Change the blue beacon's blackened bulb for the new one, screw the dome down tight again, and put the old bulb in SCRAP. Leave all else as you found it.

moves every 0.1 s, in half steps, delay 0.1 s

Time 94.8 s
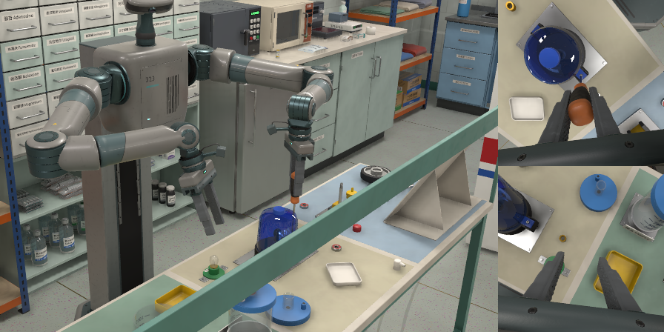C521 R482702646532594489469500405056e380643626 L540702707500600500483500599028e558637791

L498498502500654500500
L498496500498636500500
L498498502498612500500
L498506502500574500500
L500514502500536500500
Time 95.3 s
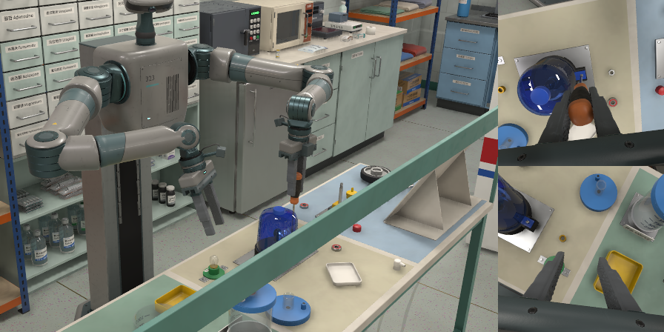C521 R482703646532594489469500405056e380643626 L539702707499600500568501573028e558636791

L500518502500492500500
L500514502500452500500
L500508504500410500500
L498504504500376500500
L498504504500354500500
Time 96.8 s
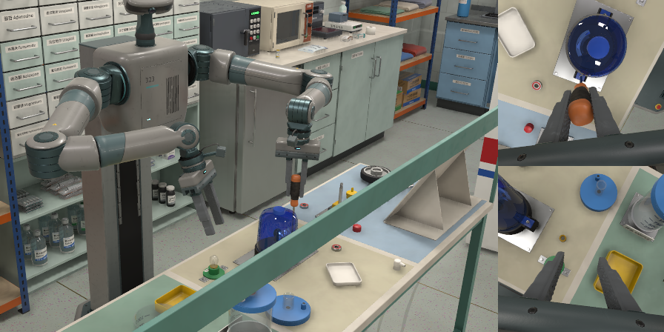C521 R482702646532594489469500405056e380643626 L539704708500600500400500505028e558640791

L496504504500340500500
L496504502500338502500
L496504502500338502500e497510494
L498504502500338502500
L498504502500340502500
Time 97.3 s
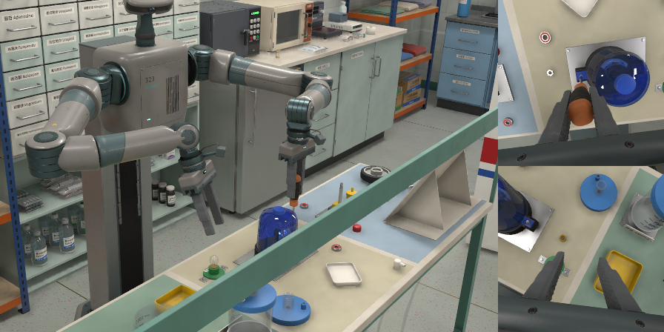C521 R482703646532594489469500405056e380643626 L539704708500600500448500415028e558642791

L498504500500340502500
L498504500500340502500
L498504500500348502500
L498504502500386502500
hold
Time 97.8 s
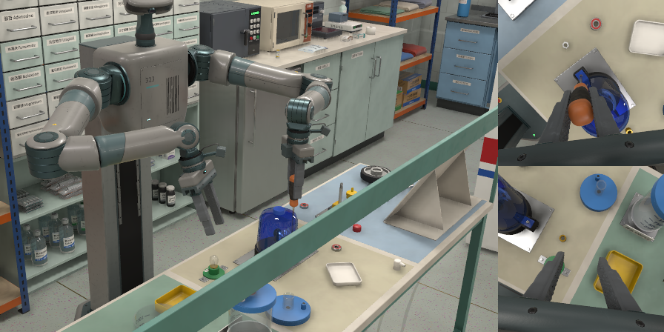C521 R482702646532594489469500405056e380644626 L539704707500600500547500412028e558644790

hold
hold
hold
hold
R507496511 L498500502
R518496524 L498494502
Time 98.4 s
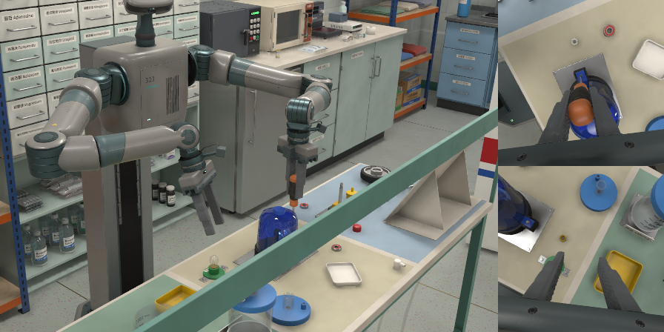C521 R482702646532594489469500405056e380644626 L539704707500600500564500423028e558644790

R537492549 L498490504498500500500
R555490571500498500500 L496486504
R573486596e613502510 L497484506496502500500
R587482613500496500500e638500519 L499484506
R596482622e651500528 L501484506
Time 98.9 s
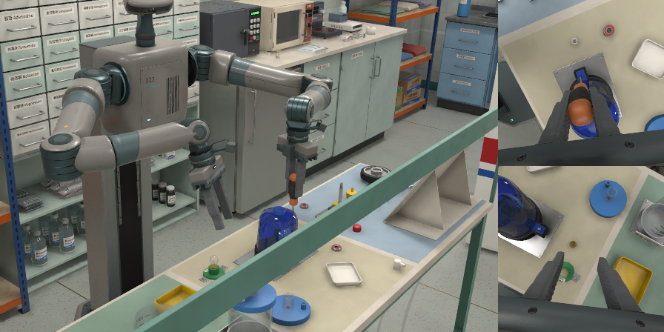C521 R490701654533594489469500405056e391644626 L539703707500600499564500423028e558644791

R600482625500496498500e654500538 L503482506500500500500
R600482627500496498500 L508474517500496500500
R598482626 L513464535502490500500
R589482616 L526452564500484498500
R580484605500496498500 L539442593500478498500
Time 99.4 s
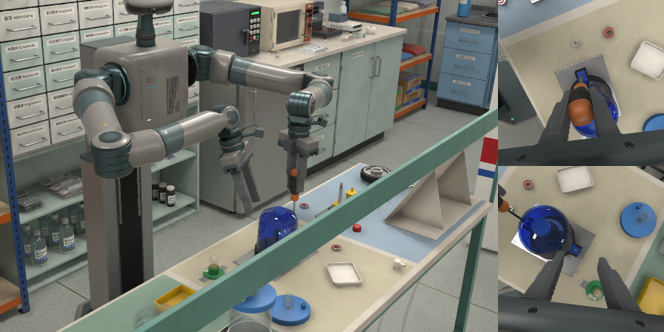C521 R509698677533594490471500404056e421644632 L540700709500600499565499424028e559642793

R560486583 L551436616500472496500
R544490558 L556434631500470496500
R523494534e532504519 L557434639498468496500e517464637
Re517496510 L557434641497468494500
L557434643497468494500
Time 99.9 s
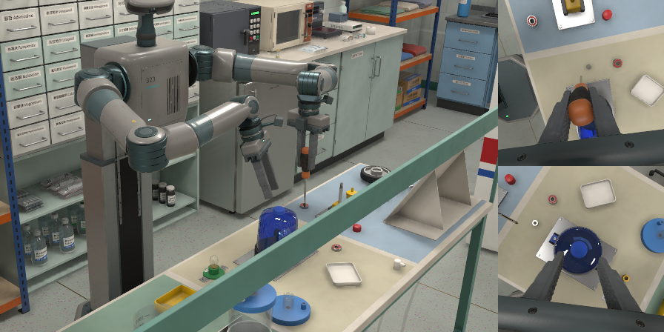C521 R522696693534594490473500404056e438644641 L550688730502600498577497436028e564636814

R498498502500500500500 L557436643498468496500
L560440645498466496500
L560450645498466496500
L557462637498468496500
L552472624498472496500
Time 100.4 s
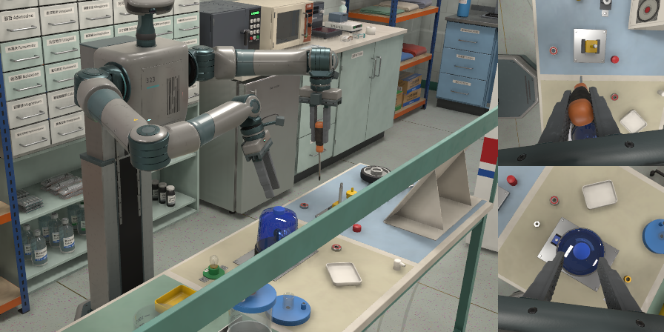C521 R522696693534594490473500404056e439643641 L562677758506600496589493455028e563631843

L539482597498478496500
L527488570500484496500
L514494541500490498500
hold
hold
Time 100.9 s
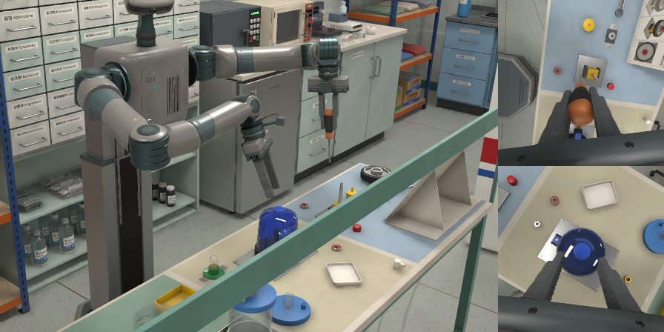C521 R522696694534594490473500404056e439643641 L571673776509600495594490469028e559630861

hold
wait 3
R496498498 L496496498
R494498497 L494496497
hold
hold
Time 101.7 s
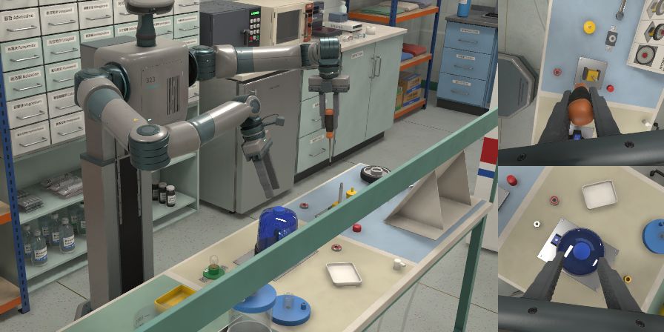C521 R522696693533594490473500404056e439643641 L571673777509600495595490470028e559630861

hold
hold
R500502500 L498498498
R502510500
R506520497
R508532497
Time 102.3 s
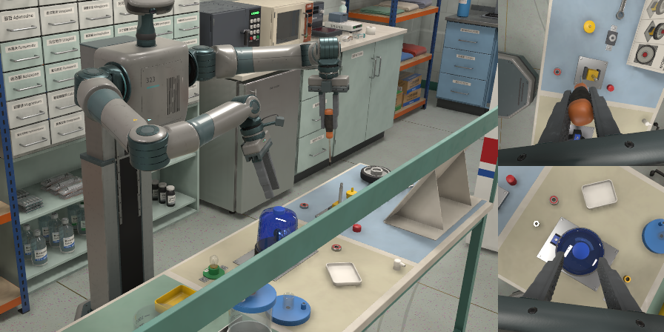C521 R522697693533594490473500404056e438643641 L571673777509600495595490470028e559630861

R512542495
R516550495
R516550495
R516548497
R510536497
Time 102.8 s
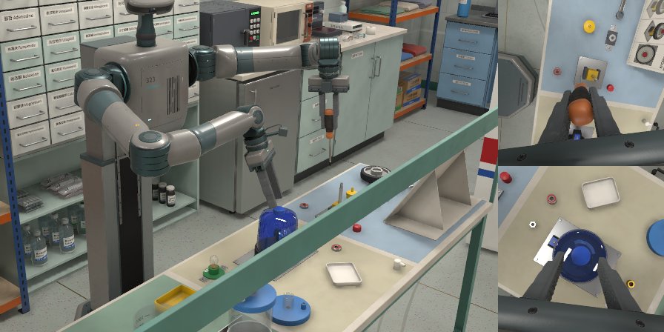C521 R525705692533594490473500404056e439648642 L571673777509600495595490470028e559630861

R508524497
R502514500
R500506500
hold
hold
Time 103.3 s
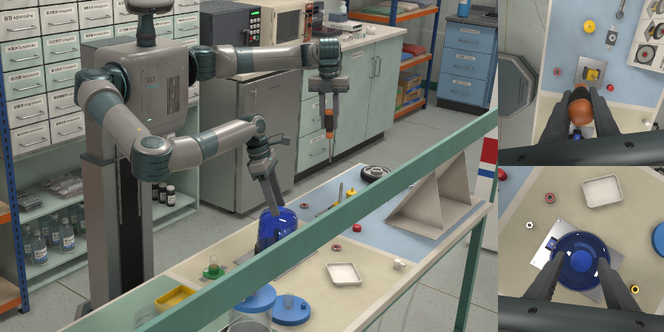C521 R527710692533594490473500404056e440651643 L571673777509600495595490469028e559630861

R498498498500500500495
hold
R498498498500500500495
hold
R496498500500500500495
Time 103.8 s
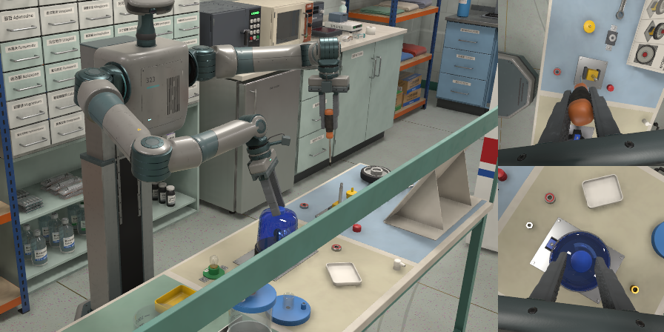C521 R527710692533594491473500404047e440651643 L571673777509600495595490470028e559630861

hold
R496498500500500500495
hold
R498498500500500498495
hold
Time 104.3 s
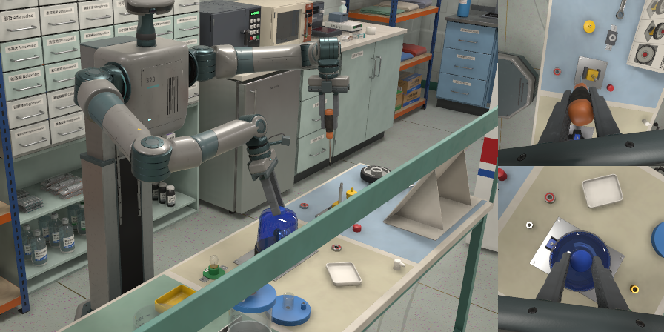C521 R527710692533594491473500404034e440651643 L571673777509600495595490469028e559630861

R498498500500500498495
hold
R498498500500500500495
R498494500
R498490500
R498486500
R496484500
R496486500
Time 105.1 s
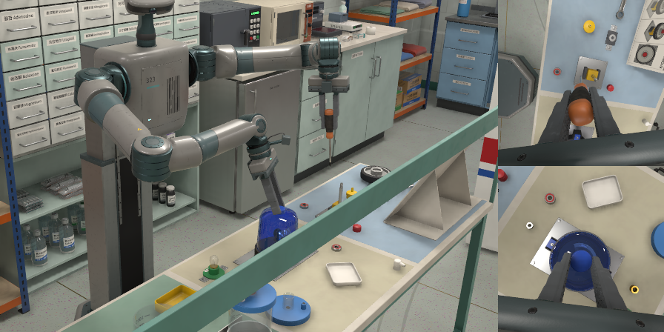C521 R527710692533594490473500404034e440651643 L571673777509600495595490469028e559630861

hold
hold
hold
hold
R496486500
R496474500
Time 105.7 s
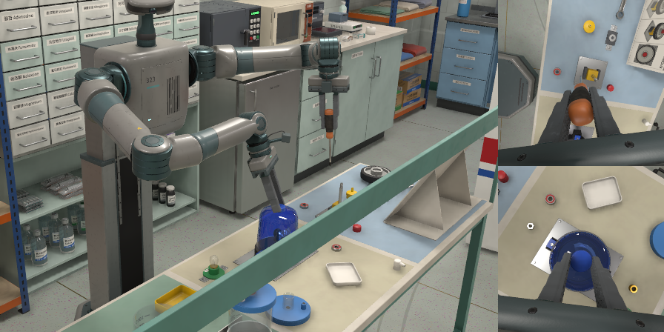C521 R527708692533594490473500404034e440650643 L571673777509600495595490469028e559630861

R496454500
R498436500
R501420506500498500500
R504412518500494500500
R510416541500488500500
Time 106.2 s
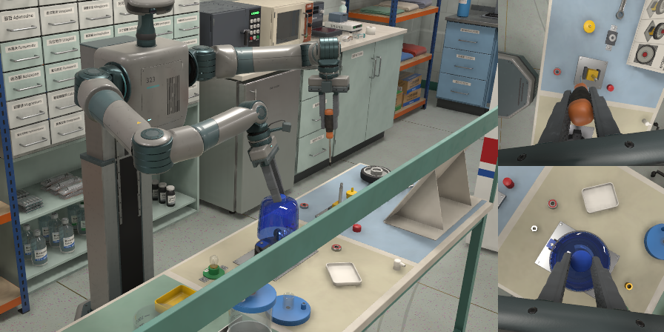C521 R527698692533594491473500404034e441646643 L571673777509600495595490469028e559630861

R516426565500482498500
R525444592500476498500e556464539
R530460610500472498500 Le500492500
R535476621500468500500
R536486627500466500500 L496496500
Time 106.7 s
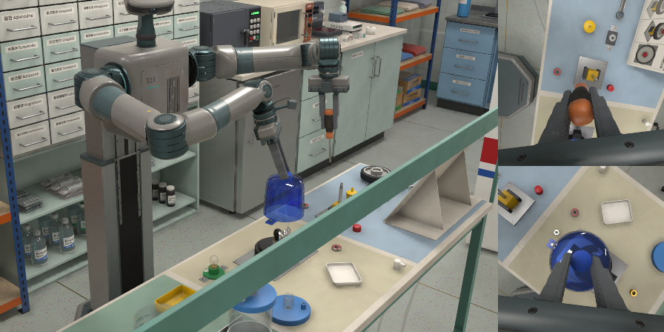C521 R532687707535594495487500401034e449637648 L571673777509600496595490470028e559630861

R536498627502466500500
R536508625502466498500
R533524619502468498500
R530542612500470498500
R527562600500472498500
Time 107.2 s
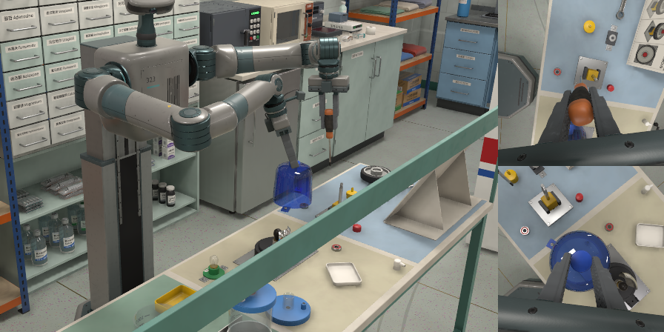C521 R540688731535594503509500400034e463637661 L571673777509600495595490469028e559629861

R522580586500476500500
R516590569500482498500
R511596549500486500500
R505590532
R500580518
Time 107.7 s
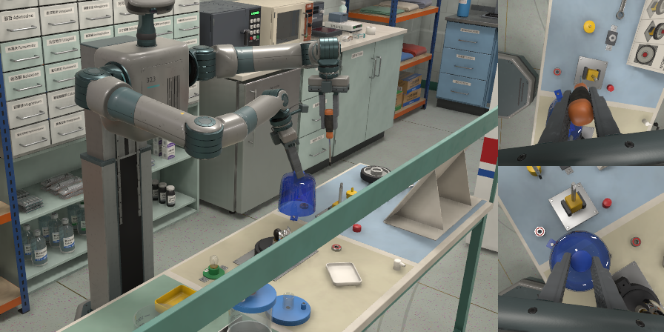C521 R545705746534594508523500403034e471646672 L571673777509600495595490469028e559629861

R499560508
R496540504
R496526500
R496518500
R496514498
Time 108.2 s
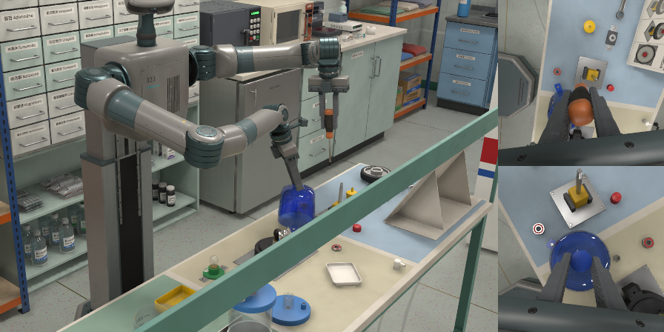C521 R545716747534594508524500403034e471654674 L571673777509600495595490469028e559629861

R496510498
R496506498
R496504500
R496502500
hold
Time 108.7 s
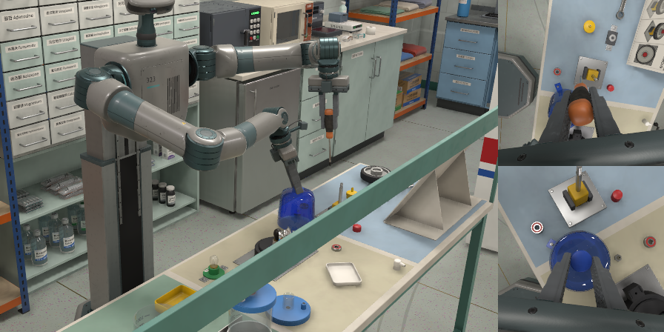C521 R545718747534594508524500403034e470656674 L571673777509600495595490469028e559629861

hold
hold
R498500500
R498502500
hold
hold
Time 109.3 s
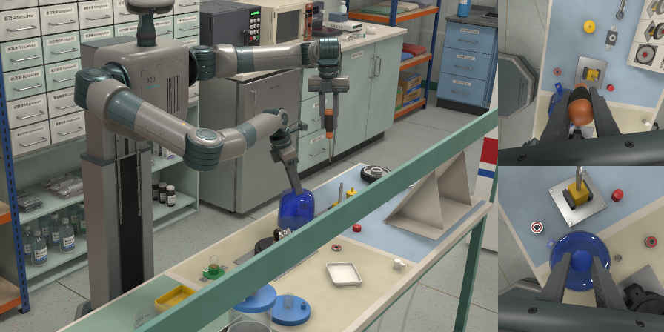C521 R545719747534594508524500403034e470656674 L571673777509600495595490469028e559629861

hold
R496498498500500500524
hold
hold
hold
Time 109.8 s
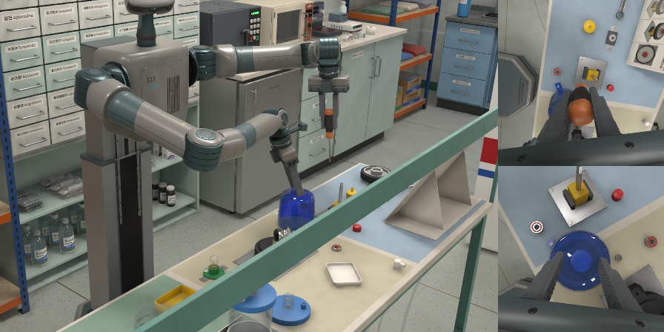C521 R545719747534594508524500403058e470656674 L571673777509600495595490469028e559629861

R496496500
R494492499
R492480499
R488468497
R481458490500502500500
R474452478500506500500
R468450453500516500500
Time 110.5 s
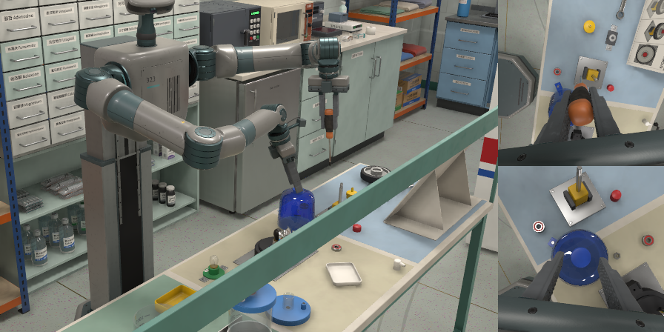C521 R543714747534594508524500403058e470654673 L571673777509600495595490469028e559629861

R459454421500528500500
R451464388500540500500
R443476361500550500500
R439492345500556500500
R437506337500558500500e412504412
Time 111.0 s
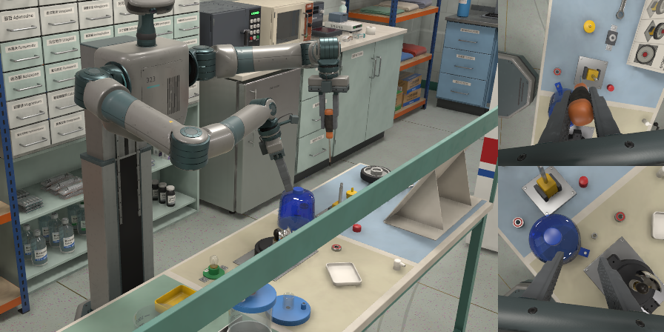C521 R535707729535594501502500400058e462650662 L571673777509600495595490469028e559629861

R439518341500558502500e410506418
R442526351500554502500
R450526374500546502500
R461520405500536502500
R472512438498524500500
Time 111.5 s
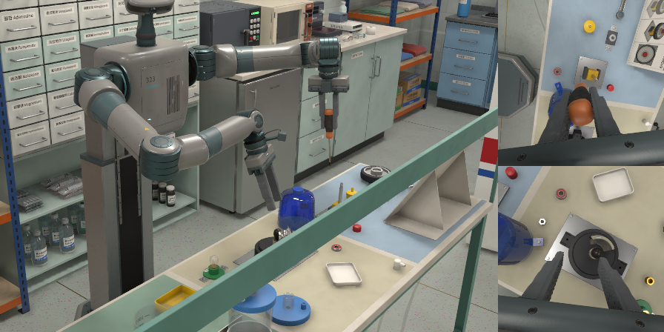C521 R524711700533594489466501406058e445652647 L571673777509600495595490470028e558629861

R485506465
hold
R495500494
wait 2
R500508498500500500492
R504518498
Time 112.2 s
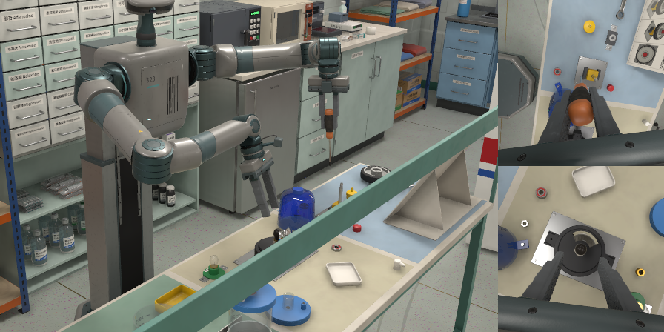C521 R521712694531594486459500409058e440653644 L571673777509600495595490470028e558629862

R512536495
R515550493
R519562490
R521568490500500500500
R519566492500500500492
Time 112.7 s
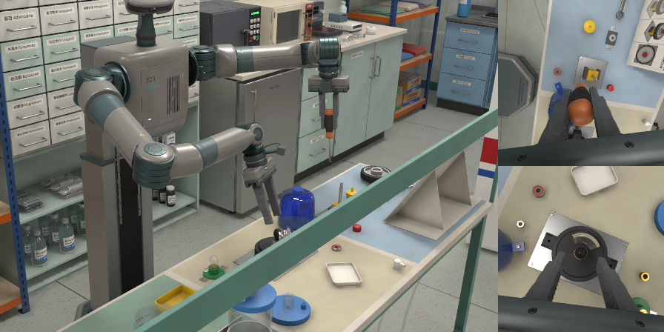C521 R524719693531594486459500409050e440657645 L571673777509600495595490469028e558629861

R517556492
R512540495500500500497
R506526495
R502514496
hold
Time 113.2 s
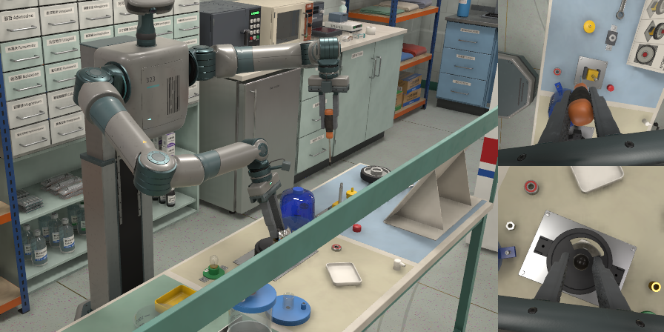C521 R527730692530594486459500409039e441663647 L571673777509600495595490469028e558629861

hold
hold
R498498500
hold
R498498500500500498492
hold
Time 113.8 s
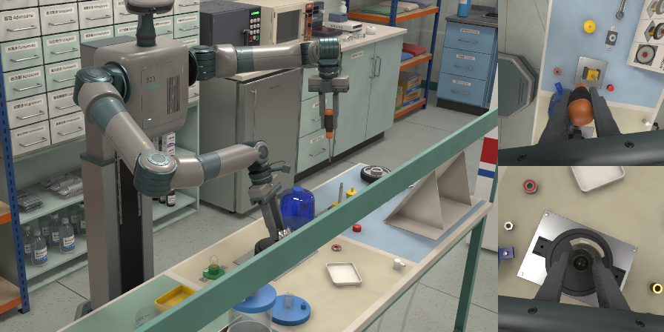C521 R528731691531594486459500409039e441664647 L571673777509600495595490469028e558629862

R496498500500500500492
hold
R498498500500500500492
hold
R498498500500500500492
R498496500
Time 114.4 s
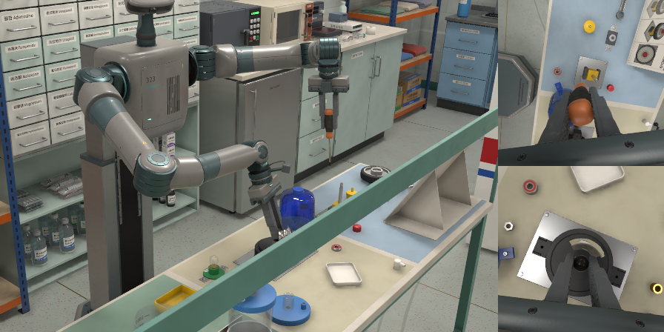C521 R528731691531594486459500409024e441664647 L571673777509600495595490469028e558629861

R498494500
R498488500
R498484500
R498476500
R498470500
R498460500500500498500
R494468501
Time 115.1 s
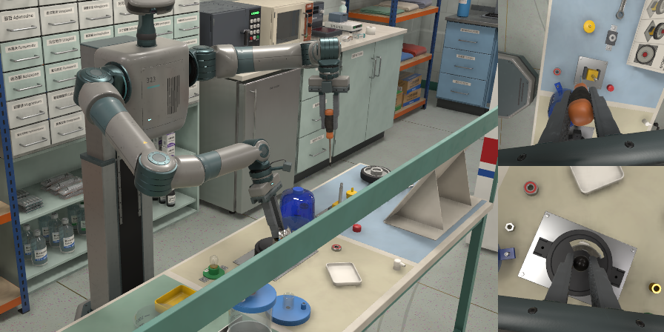C521 R528729691531594486459500409024e441662647 L571673777509600496595490469028e558629862

R493460493
R487450485500502500500e493468485
R471442465500506500500e477458472
R451438444500510500500e456458460
R430448418500514500500
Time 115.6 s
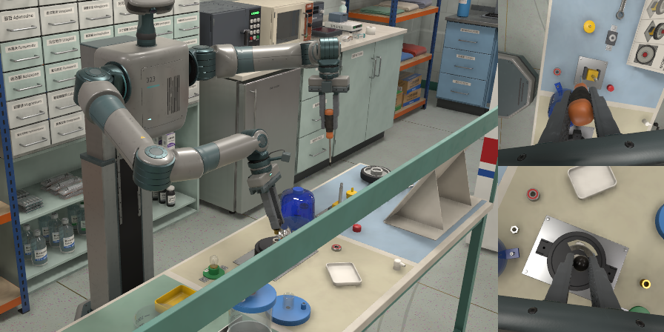C521 R526721690531594486458500409024e440657645 L571673777509600495595490470028e558629861

R412462400502518500500
R403478384500520500500
R396490379500522502500
R396500377500522502500e375490451
R398508379500522500500e374488457
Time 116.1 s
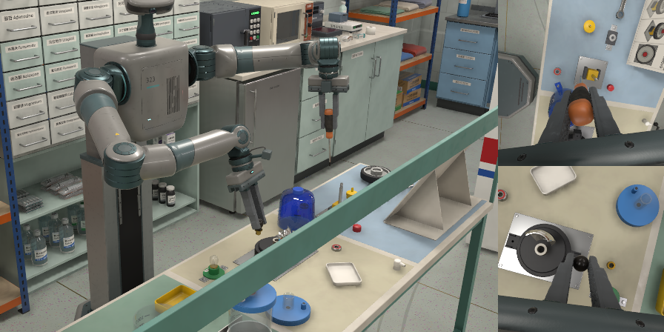C521 R511714671529594483448500415024e421653634 L571673777509600495595490469028e558629862

R401524383500520500500
R403544388498520500500
R415566401498518500500
R428582416498516500500
R448588441
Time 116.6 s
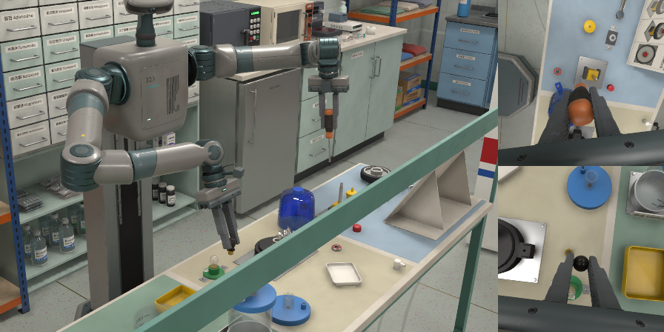C521 R492720649526594479437500423024e396653628 L571673777509600495595490470028e558629862

R464586461500506500500
R480568480500504500500
R489548491
R496526496
hold
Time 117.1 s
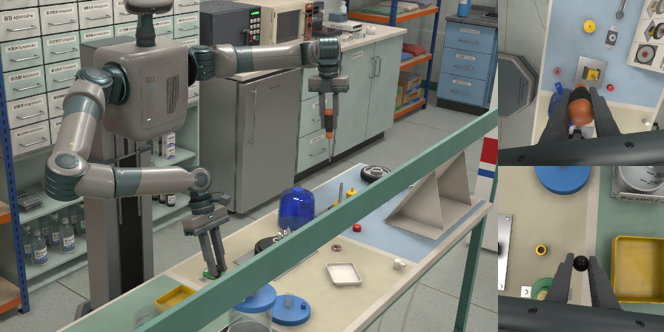C521 R485735641525594477433500426024e388659628 L571673777509600496595490470028e558629862

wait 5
R498498502
hold
hold
R500506502
R500514502
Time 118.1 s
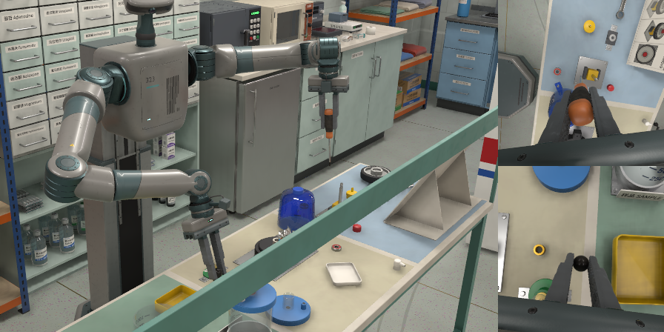C521 R485737641525594477433500426024e388660629 L571673777509600496595490469028e558629861

R500526502500498500500
R498532502e504512504
R498530500e504510504
R498520500e504506502
R500510500500500498500
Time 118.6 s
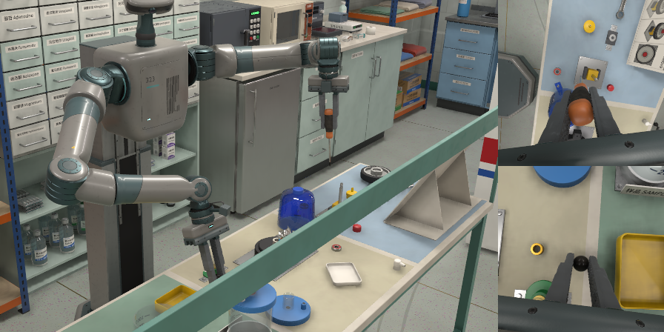C521 R485742641525594477433500426024e388662629 L571673777509600496595490469028e558629862

hold
hold
hold
R498500502500500500520
hold
hold
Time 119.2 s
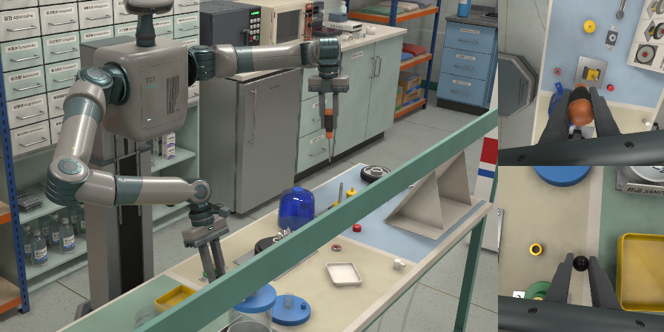C521 R485743641526594477433500426039e388663629 L571673777509600496595490469028e558629861

R498498500
R498496500
R496490502
R494482505
R489468507
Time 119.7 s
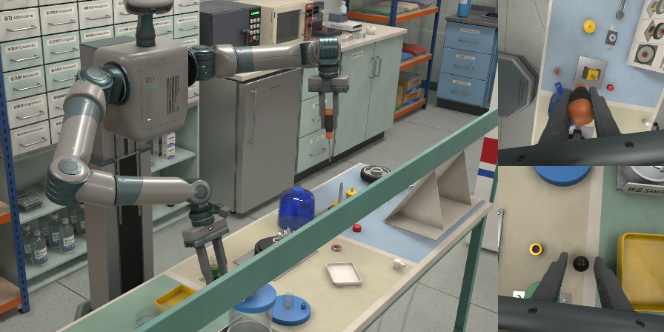C521 R485743641526594477433500426044e388663629 L571673777509600496595490469028e558629861

R485456511
R480442522500496500500
R477436538500490500500
R471436561500480500500
R468440585500470500500e493474495
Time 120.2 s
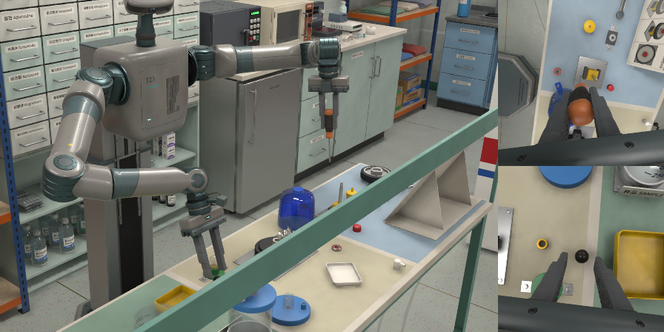C521 R482734644526594478434500424044e386659628 L571673777509600496595490469028e558629861

R465450602500464500500e495476494
R466460608500460500500e504482498
R472472591500466500500e506492499
R478480570500474502500
R488488541500484502500
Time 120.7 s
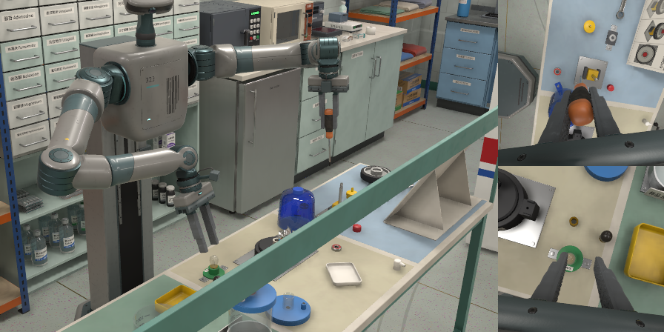C521 R477725662531594483453500412044e385655627 L571673777509600496595490470028e558629861

hold
R497498508502496500500
hold
hold
hold
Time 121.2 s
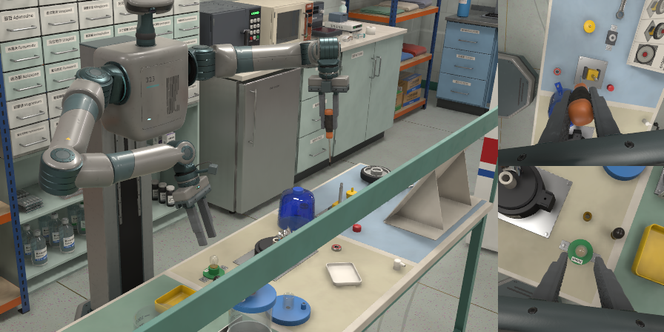C521 R476724667531594486459500409044e385655627 L571673777509600496595490469028e558629861

R500504500
R502510498
R506524497
R510536495
R514550495
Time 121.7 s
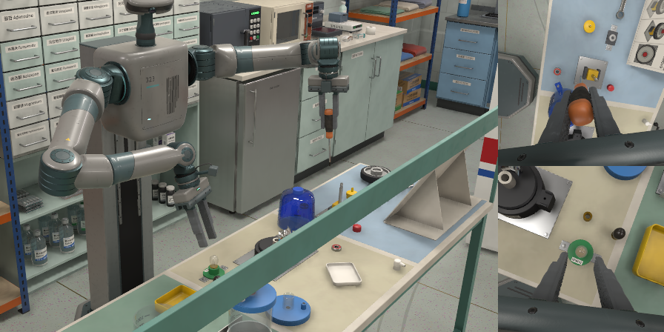C521 R476725667531594486459500409044e385656628 L571673777509600495595490469028e558629861

R517558490
R517560492
R517556492
R512544495
R510530495
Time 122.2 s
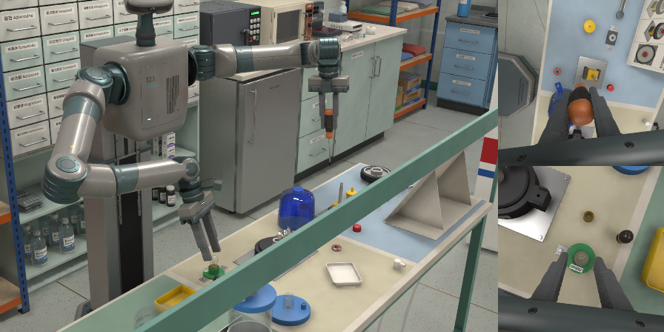C521 R480736665531594487459500409044e387662629 L571673777509600496595490469028e558629861

R504516498
hold
hold
hold
hold
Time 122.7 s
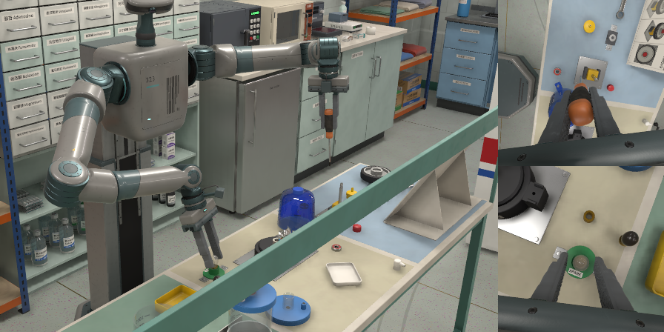C521 R481740665531594486459500409044e388664630 L571673777509600495595490469028e558629862

R498498500498502500492
hold
R498498502500500500492
R498498500500500500500
R498498500500500500492
hold
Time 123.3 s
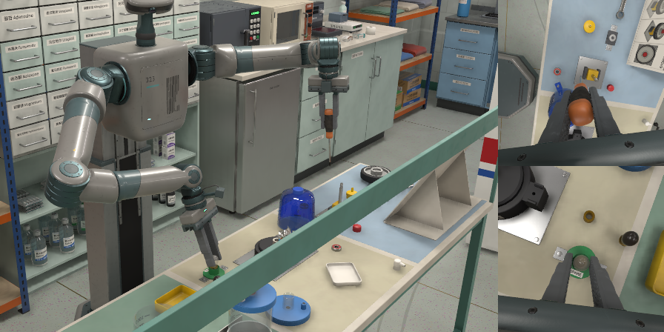C521 R481740665531594486459500409028e388664630 L571673777509600495595490470028e558629862

R498498500500500500492
hold
R498496500500500500492e506492497
R498490500
R498478500
R498464502
